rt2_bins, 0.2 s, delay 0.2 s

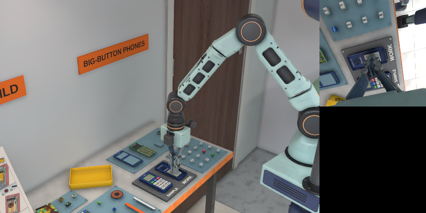R 403 273 31, 0 0 -100, -98 -17 0, 0. Base. Camera -467 1121 898, 67 -59 -44, -66 -75 0

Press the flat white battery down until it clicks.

0 128 128 125 128 128 128 255 128 128 128
